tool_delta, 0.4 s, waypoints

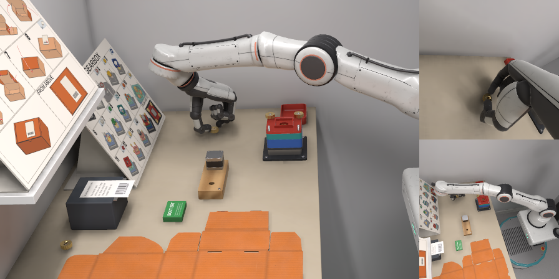R -60 867 1809, 2 100 1, 83 -2 55, 7, tips 24 45 155, 25 85 157, 9 62 94, -14 58 85, -30 58 76. Base. Camera 1677, -4 44 90, 100 9 0

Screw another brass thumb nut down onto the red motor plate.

R481503465500500494493t500503499i500497499m500500500r499502500l500500501
